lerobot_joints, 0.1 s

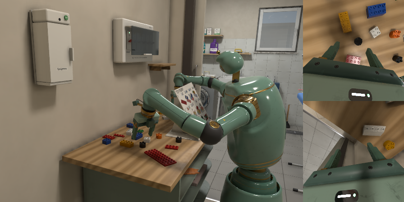R joints 126 74 -100 108 -122 118 -127, 495 -393 884, 0 0 -100, 85 53 0, 81. L joints 87 57 -48 91 -133 115 -55, 614 342 894, 24 -26 -94, -72 -70 1, 82. Torso joints 155. Base. Camera 391 1383 1276, 17 -97 -20, -98 -18 2
{"right_j1.pos": 126.2, "right_j2.pos": 73.6, "right_j3.pos": -99.6, "right_j4.pos": 108.4, "right_j5.pos": -122.2, "right_j6.pos": 117.6, "right_j7.pos": -126.8, "right_grip.pos": 74, "left_j1.pos": 87.1, "left_j2.pos": 57.3, "left_j3.pos": -48.4, "left_j4.pos": 91.2, "left_j5.pos": -133.0, "left_j6.pos": 114.9, "left_j7.pos": -54.8, "left_grip.pos": 74, "t1.pos": 154.6, "forward.pos": 0.0, "left.pos": 0.0, "turn_left.pos": 0.0}

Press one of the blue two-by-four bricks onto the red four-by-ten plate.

{"right_j1.pos": 126.1, "right_j2.pos": 73.7, "right_j3.pos": -99.6, "right_j4.pos": 108.4, "right_j5.pos": -122.1, "right_j6.pos": 117.5, "right_j7.pos": -126.9, "right_grip.pos": 74, "left_j1.pos": 96.3, "left_j2.pos": 46.8, "left_j3.pos": -56.7, "left_j4.pos": 81.4, "left_j5.pos": -139.4, "left_j6.pos": 120.2, "left_j7.pos": -55.8, "left_grip.pos": 74, "t1.pos": 154.6, "forward.pos": 0.0, "left.pos": 0.0, "turn_left.pos": 0.0}
